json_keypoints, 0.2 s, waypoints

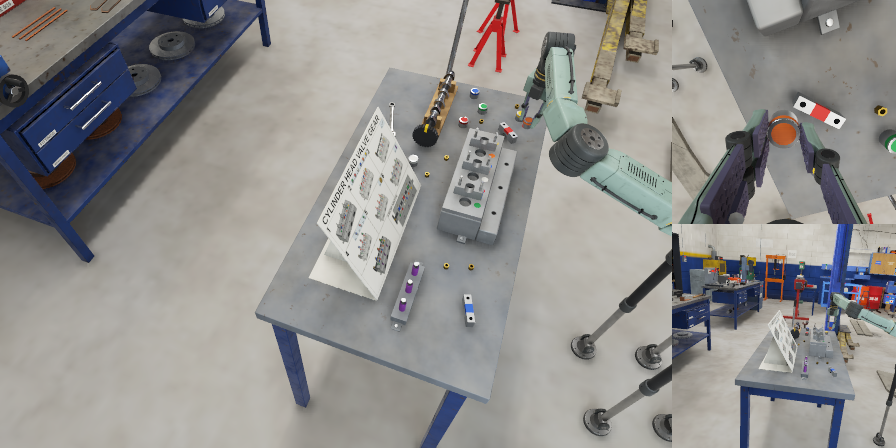R 560 -460 113, 0 -1 -100, 83 -55 1, 29. Base. Camera 976 756 1107, 10 -59 -80, -99 -13 -3
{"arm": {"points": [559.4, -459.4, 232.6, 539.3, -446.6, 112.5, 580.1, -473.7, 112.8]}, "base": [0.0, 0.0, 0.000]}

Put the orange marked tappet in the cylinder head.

{"arm": {"points": [591.2, -427.9, 273.6, 574.5, -417.1, 153.6, 607.7, -438.3, 153.6]}}
